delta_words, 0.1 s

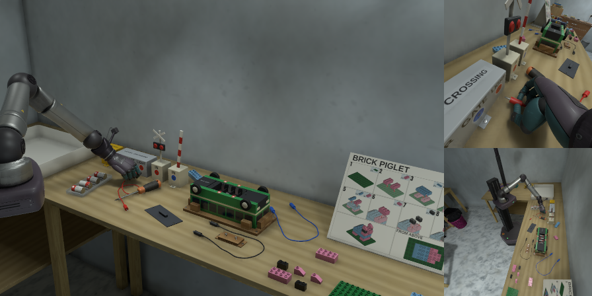R -367 928 1972, 19 91 37, 88 1 -47, 1, tips 18 35 106, 18 57 108, 7 45 63, -10 42 56, -22 42 51. Base. Camera 943, 0 37 93, 100 0 0

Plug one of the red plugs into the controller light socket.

R left 5 up 13 near 13 tipnear 1 cw 5 tipleft 2 close 1t502521486i505479484m500500500r500500500l500500500
